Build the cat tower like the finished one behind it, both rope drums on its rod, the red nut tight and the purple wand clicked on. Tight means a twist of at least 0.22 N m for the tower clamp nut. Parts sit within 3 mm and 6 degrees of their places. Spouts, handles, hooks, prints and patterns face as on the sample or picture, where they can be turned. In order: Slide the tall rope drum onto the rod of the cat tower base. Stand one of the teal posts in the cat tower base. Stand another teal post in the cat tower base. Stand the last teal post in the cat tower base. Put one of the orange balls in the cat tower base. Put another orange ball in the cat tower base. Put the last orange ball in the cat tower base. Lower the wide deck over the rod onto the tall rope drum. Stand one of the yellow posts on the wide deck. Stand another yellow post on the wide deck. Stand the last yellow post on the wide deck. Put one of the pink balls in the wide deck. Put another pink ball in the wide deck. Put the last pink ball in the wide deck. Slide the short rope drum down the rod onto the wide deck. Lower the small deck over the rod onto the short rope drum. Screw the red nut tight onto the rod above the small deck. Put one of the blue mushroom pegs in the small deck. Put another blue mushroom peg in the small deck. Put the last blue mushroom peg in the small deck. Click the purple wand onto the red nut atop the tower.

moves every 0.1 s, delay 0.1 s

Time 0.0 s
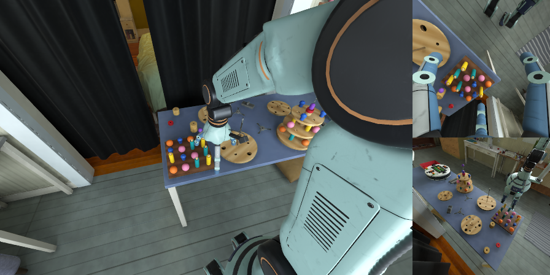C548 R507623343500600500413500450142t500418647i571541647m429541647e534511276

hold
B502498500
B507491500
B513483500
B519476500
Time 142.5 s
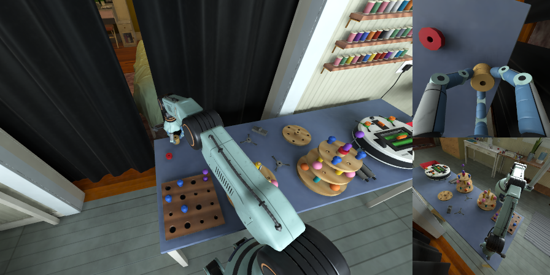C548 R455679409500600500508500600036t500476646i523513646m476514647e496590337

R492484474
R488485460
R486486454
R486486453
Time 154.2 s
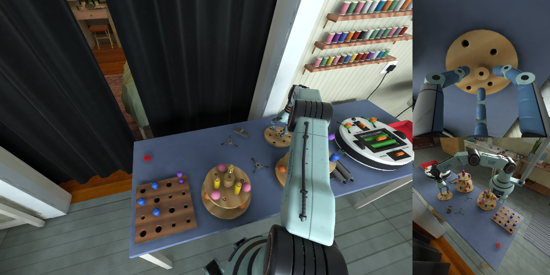C548 R609674419500600500508500600048t500468647i528516647m472516647e575584343

R500514500
R500512499
R499508500
hold
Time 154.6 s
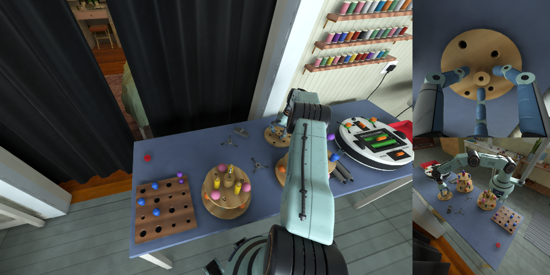C548 R609680419500600501508499600048t500468647i528516647m472516647e576587344

hold
Rt500506500i495498500m505497500
hold
Rt500506500i495498500m505497500
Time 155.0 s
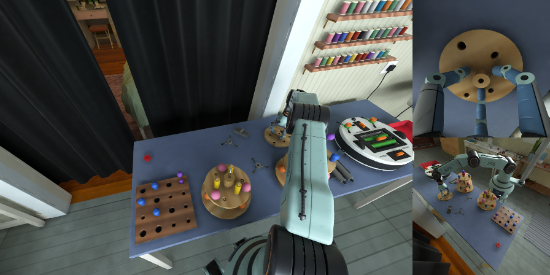C548 R608681419500600501508499600044t500471647i526515647m474515647e575588344

Rt500506500i495497500m505497500
Rt500506500i495497500m505497500
Rt500506500i495497500m505497500
Rt500506500i495497500m505497500
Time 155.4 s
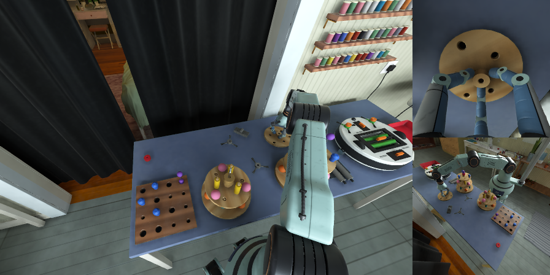C548 R608681419500600501508499600030t500478647i521512647m480512647e575587344

Rt500501499i495497499m503498499
Rt500509496i490494495m511494495
Rt500517491i481489488m520488488
Rt500524487i473485482m527484481
Rt500523488i474485483m527484482
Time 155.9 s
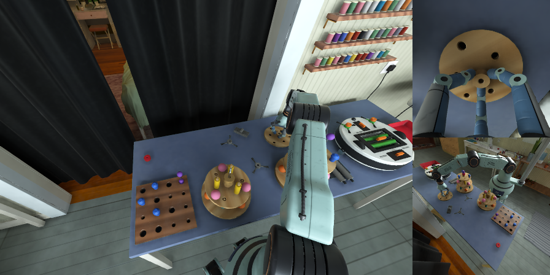C548 R608681419500600501508499600025t500480647i518510646m482510647e575588344

Ri475486484
Rt500521489
Rm526484483
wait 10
R500491500
R500482500
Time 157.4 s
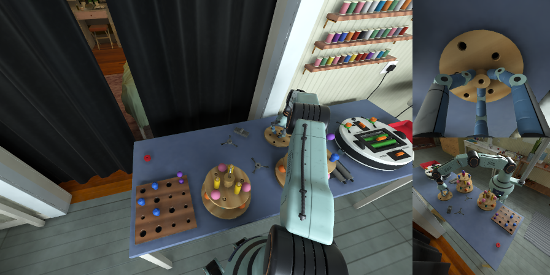C548 R608681419500600501508499600024t500481646i517510646m482511646e575588344

R499469499500499500500
R497458497500497500500
R491453490500497500500
R483455482500497500500
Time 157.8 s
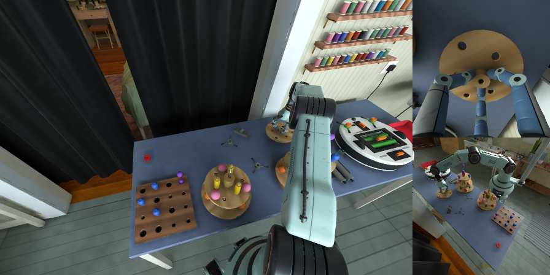C548 R608668418500600501506499600024t500481646i517510646m482511646e574578342

R475463475500496500500
R470471469499496500500
R467477466499497500500
R466480466499497500500i474487484m526483482
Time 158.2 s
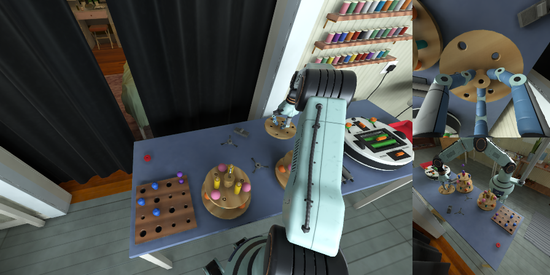C548 R598652408500600502501498600024t500481646i517510646m482511646e566554334

R466481465499497500500
R466481464499496501500
R465480464499496501500
R466480465499497500500
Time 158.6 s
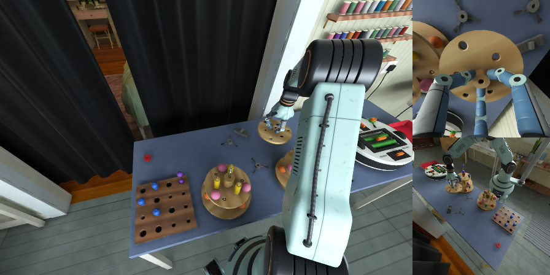C548 R583643393500600502496498600024t500481646i517510646m482510646e556536322

R466481465499497500500
R466481465499497501500
R467481466499497501500
R466481466499496500500
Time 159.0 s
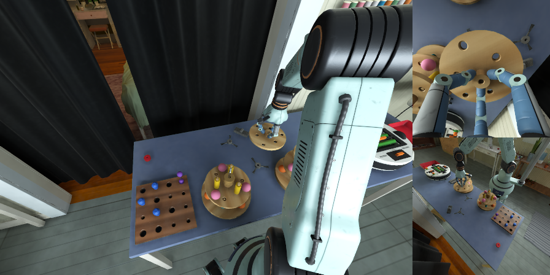C548 R568635377500600502491498600024t500481646i517510646m482510646e547524307

R466480465499496500500
R466480465499497500500
R466481465499497500500
R466481465499497501500
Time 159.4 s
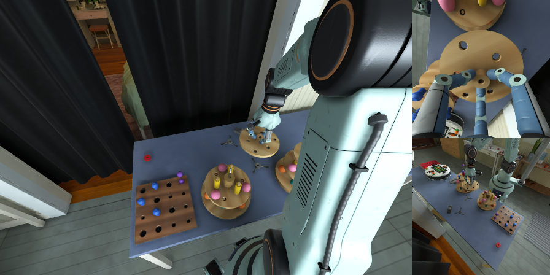C548 R553627362500600501486499599024t500481646i517510646m481510646e540515290

R466480466500497501500
R466480466500497500500
R466481466499496500500
R466483466499496501500
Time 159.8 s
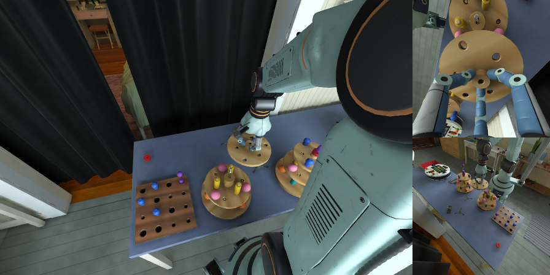C548 R537618347500600502481498598024t500481646i517510646m481510646e537510271

R468495468499497501500
R471508471499497500500
R481517483499497500500
R491520493i476486485m528485482
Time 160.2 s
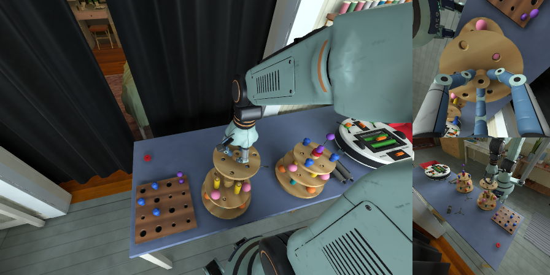C548 R523616332501600501476499597024t500481646i517510646m481510646e539509259

R498513499
hold
R500500500
hold
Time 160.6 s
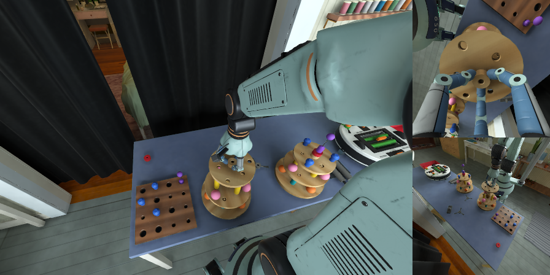C548 R521622330500600501475499597024t500481646i517510646m482510646e539509261

R499500501500499501500
R499504500500498500500
R499508499500497500500
R499510500500497500500
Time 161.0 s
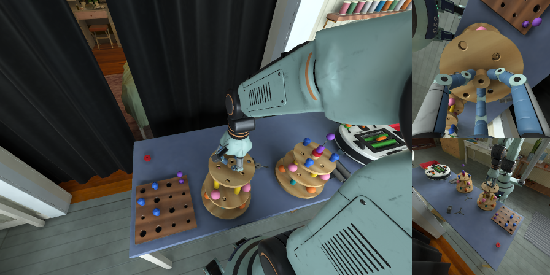C548 R521623330500600501473499596024t500481646i517510646m482510646e539509262

R500511500
R500514500
R500517500
R500520500
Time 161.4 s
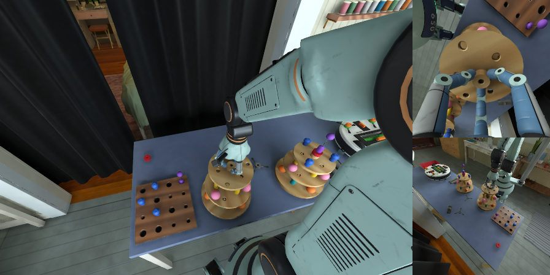C548 R521628330500600501471499596024t500481646i517510646m482510646e538510266

R500521500
R500516500
R500511500
R500509499
